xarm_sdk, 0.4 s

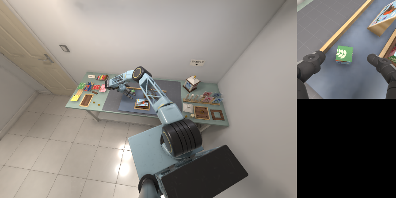R 838 89 117, 7 -71 -70, -99 -11 1, 85, tips 0 -55 176, 30 124 157, 0 53 178, -30 125 157. Base. Head -22 57. Camera 5 177 1152, 50 -20 -84, -37 -93 0
arm.set_servo_cartesian([838.0, 89.0, 117.5, 179.5, -45.5, -83.5])
arm.set_gripper_position(475)
arm.move_thumb(0.0, -55.1, 175.8)
arm.move_index(30.3, 124.4, 156.9)
arm.move_middle(0.0, 53.2, 177.7)
arm.move_ring(-30.3, 124.6, 157.1)
base.move(0.0, 0.0, 0.0)
head.move(-21.9, 57.2)

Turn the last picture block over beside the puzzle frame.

arm.set_servo_cartesian([842.4, 89.6, 103.9, 179.8, -45.1, -86.2])
arm.set_gripper_position(478)
arm.move_thumb(0.0, -55.5, 175.8)
arm.move_index(30.3, 124.0, 157.1)
arm.move_middle(0.0, 53.5, 177.8)
arm.move_ring(-30.3, 124.0, 157.5)
